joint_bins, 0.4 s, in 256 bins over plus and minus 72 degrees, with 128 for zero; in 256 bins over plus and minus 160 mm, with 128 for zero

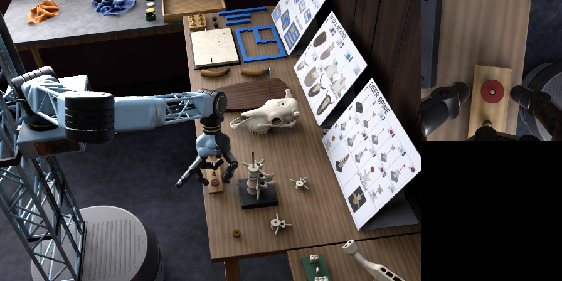R joints 64 68 68 118 92 -77 48, 595 -218 889, -6 -30 -95, -100 -3 7, 48, tips 0 -39 176, 30 125 157, 0 33 178, -30 -25 119. Torso joints 553. Base. Camera 535 -1292 2041, 4 74 -67, 99 -12 -8

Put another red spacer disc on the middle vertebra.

128 129 128 128 127 127 128 80 128 128 128 128 128 128 128 128 128 128 128 128 129 128 128 128
